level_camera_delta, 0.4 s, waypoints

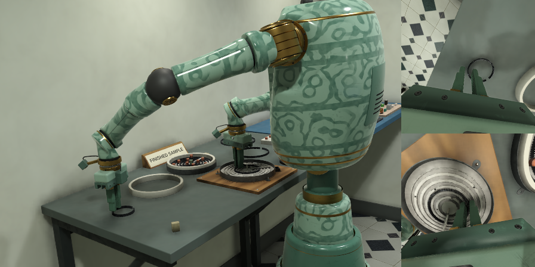R 107 512 1593, 1 100 1, -60 0 80, 9. L -297 513 1267, -1 100 1, 38 0 93, 16. Base. Camera 551, -2 23 97, 100 7 0

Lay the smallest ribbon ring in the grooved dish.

R501481501500499500501 L500500500 B500500500
